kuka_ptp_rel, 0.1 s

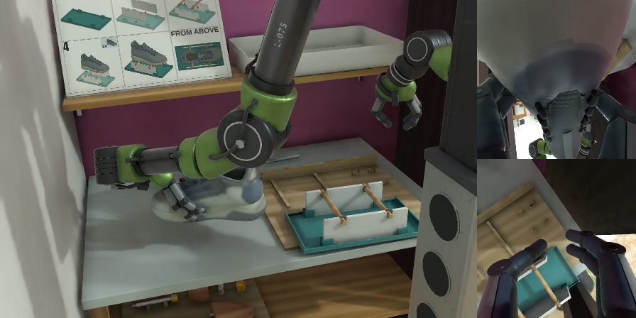R joints -22 -16 124 5 -68 132, 441 -129 985, 32 -31 -90, -51 -85 11, 26, tips 0 -22 145, 12 21 147, -12 21 146. L joints 51 12 65 68 -98 114, 423 379 880, 1 -71 -70, 89 -31 33, 83, tips 0 46 145, 12 -60 147, -12 -48 147. Torso joints 750. Base. Camera -628 509 1458, 89 -19 -42, -23 -97 -5

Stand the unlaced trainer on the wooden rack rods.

R: GRIP(25.7)
L: PTP_REL {A1 -2.02, A2 -2.20, A3 3.52, A4 0.09, A5 0.80, A6 1.53}
L: GRIP(68.0)
